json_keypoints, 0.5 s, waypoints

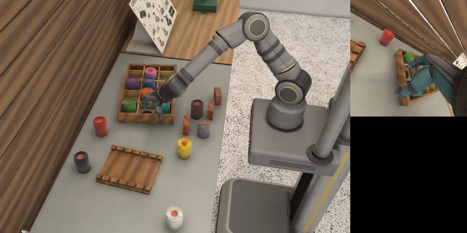R 550 81 922, 1 -1 -100, 84 -54 2, 63, tips 13 1 104, 18 77 105, 3 77 106. Base. Camera 284 1014 1878, 13 -69 -71, -98 -19 0
{"arm": {"points": [547.9, 81.6, 1042.2, 514.6, 103.3, 921.5, 584.6, 57.9, 922.9], "thumb": [12.9, 1.2, 104.3], "index": [17.9, 76.9, 105.5], "middle": [3.3, 77.4, 105.6]}, "base": [0.0, 0.0, 0.000]}

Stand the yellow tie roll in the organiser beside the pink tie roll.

{"arm": {"points": [411.8, 166.6, 1012.3, 377.7, 190.2, 892.1, 446.7, 142.7, 892.4], "thumb": [13.0, 1.2, 104.3], "index": [17.9, 77.1, 105.5], "middle": [3.4, 78.0, 105.5]}}
